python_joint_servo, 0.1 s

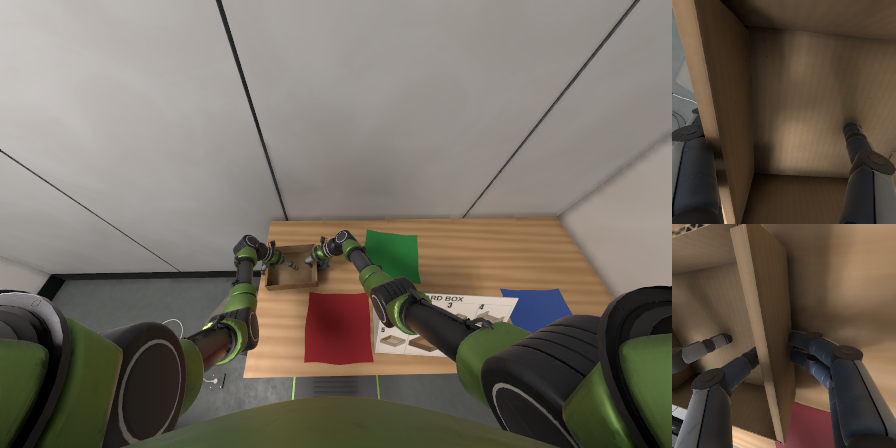R joints -21 25 40 63 -63 76, 520 86 28, -2 28 -96, 8 -96 -28, 18, tips 0 -23 145, 12 12 146, -12 12 145. L joints 15 13 61 41 -84 72, 509 255 15, 0 -2 -100, 7 -100 2, 126, tips 0 76 145, 12 -74 147, -12 -74 146. Torso joints 765. Base. Camera 103 -1 979, 56 0 -83, -1 -100 0
right.servo_j([-0.374, 0.430, 0.702, 1.106, -1.101, 1.334])
right.gripper.move(0.018)
right.move_thumb(0.000, -0.023, 0.145)
right.move_index(0.012, 0.012, 0.146)
right.move_middle(-0.012, 0.012, 0.145)
left.servo_j([0.254, 0.220, 1.066, 0.708, -1.473, 1.248])
left.gripper.move(0.126)
left.move_thumb(0.000, 0.076, 0.145)
left.move_index(0.012, -0.074, 0.147)
left.move_middle(-0.012, -0.074, 0.146)
torso.move(0.765)
base.move(0.000, 0.000, 0.000)

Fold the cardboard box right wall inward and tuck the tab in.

right.servo_j([-0.353, 0.429, 0.691, 1.162, -1.127, 1.291])
right.gripper.move(0.004)
right.move_thumb(0.000, -0.003, 0.137)
right.move_index(0.012, -0.002, 0.140)
right.move_middle(-0.012, -0.002, 0.139)
left.servo_j([0.253, 0.229, 1.025, 0.702, -1.452, 1.232])
left.gripper.move(0.118)
left.move_thumb(0.000, 0.066, 0.149)
left.move_index(0.012, -0.068, 0.149)
left.move_middle(-0.012, -0.071, 0.148)
